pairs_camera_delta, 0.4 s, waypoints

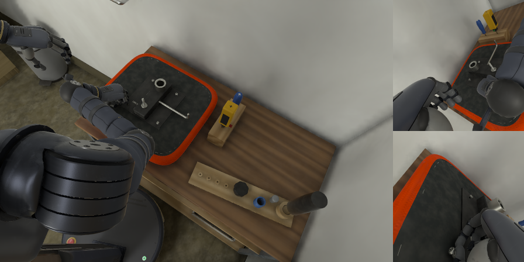R -301 -113 960, 14 45 88, 73 -65 21, 0, tips 16 40 105, 19 51 108, 7 44 66, -10 42 59, -22 41 53. L -438 -210 736, 3 39 92, -93 35 -11, 61, tips 15 -9 125, 21 -85 126, 4 -85 125, -12 -86 122, -27 -88 109. Base. Camera 902, 6 -43 -90

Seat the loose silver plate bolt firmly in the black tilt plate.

R: position x=-8 y=-5 z=-3 rotation rx=+0.5 ry=-1.1 rz=-1.1 thumb thumb_x=+2 thumb_y=+1 thumb_z=+0 index index_x=+0 index_y=-1 index_z=-1 ring ring_x=-1 ring_y=+0 ring_z=-1 little little_x=+0 little_y=+0 little_z=+0 | L: position x=+0 y=-1 z=+1 rotation rx=-0.1 ry=+0.0 rz=+0.0 thumb thumb_x=+0 thumb_y=+0 thumb_z=+0 index index_x=+0 index_y=-1 index_z=+0 middle middle_x=+0 middle_y=+0 middle_z=+0 ring ring_x=+0 ring_y=+0 ring_z=+0 little little_x=+0 little_y=+0 little_z=+0 | base forward=+0 left=+0 turn_left=+0.0
